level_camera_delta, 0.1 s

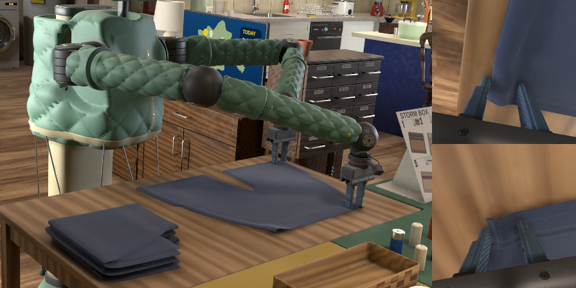R 465 679 1885, 0 100 0, -76 0 -65, 37. L 275 679 2292, 0 100 0, -75 0 -66, 36. Base. Camera 694, 2 27 96, 100 -7 0

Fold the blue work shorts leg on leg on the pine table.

R499502499500500500495 L499501498500500500495 B500500500
